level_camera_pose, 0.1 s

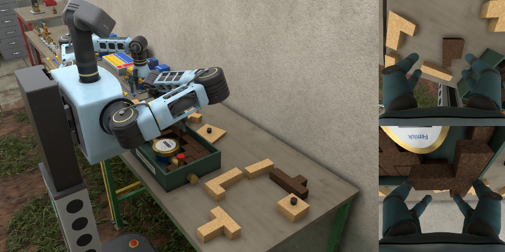R -66 723 1209, 38 89 26, -55 -1 84, 107, tips 19 -60 131, 19 63 131, -19 32 135, -19 -29 134. L -235 700 1435, 0 100 -1, 84 0 -54, 84, tips 19 50 131, 19 -50 131, -19 -50 131, -19 50 131. Base. Camera 1660, -2 53 85, 100 3 0
R484681552538589526445499584107t500500500i500500500m500500500r500500500 L441675609500600499584500446084t500500500i500500500m500500500r500500500 B500500500

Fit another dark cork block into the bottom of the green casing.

R483688552539589525445500584093t500507502i500488503m500520499r500481500 L441675609500600500584500446084
